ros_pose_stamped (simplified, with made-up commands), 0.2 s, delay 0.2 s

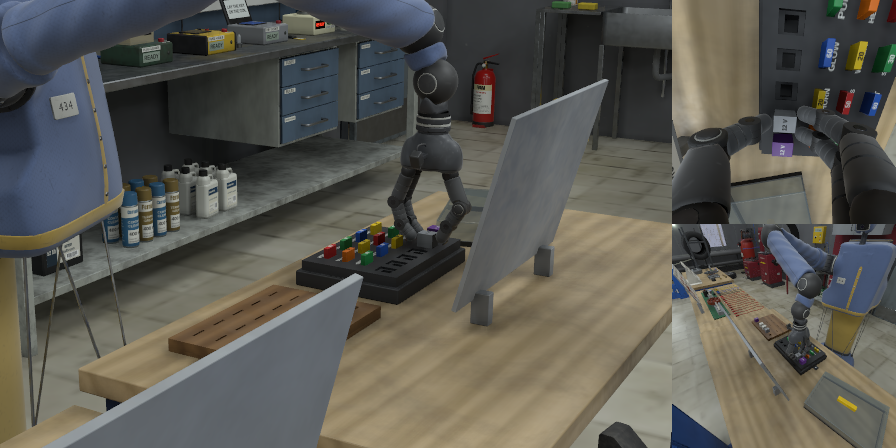R 812 28 73, -1 -2 -100, -97 25 1, 32, tips 0 -28 176, 15 26 178, -15 27 178. Base. Camera 1141 -1852 624, -25 93 -27, 97 26 1
pose: {position: {x: 0.8116, y: 0.0276, z: 0.0733}, orientation: {x: 0.613, y: -0.790, z: 0.002, w: 0.011}}
gripper: {position: 0.0317}
thumb: {thumb_x: 0.0000, thumb_y: -0.0277, thumb_z: 0.1762}
index: {index_x: 0.0152, index_y: 0.0264, index_z: 0.1777}
middle: {middle_x: -0.0152, middle_y: 0.0266, middle_z: 0.1780}
base: {forward: 0.0000, left: 0.0000, turn_left: 0.000}

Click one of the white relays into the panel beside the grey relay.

pose: {position: {x: 0.8094, y: 0.0159, z: 0.0918}, orientation: {x: 0.613, y: -0.790, z: 0.002, w: 0.011}}
gripper: {position: 0.0336}
thumb: {thumb_x: 0.0000, thumb_y: -0.0281, thumb_z: 0.1766}
index: {index_x: 0.0152, index_y: 0.0278, index_z: 0.1777}
middle: {middle_x: -0.0152, middle_y: 0.0279, middle_z: 0.1781}
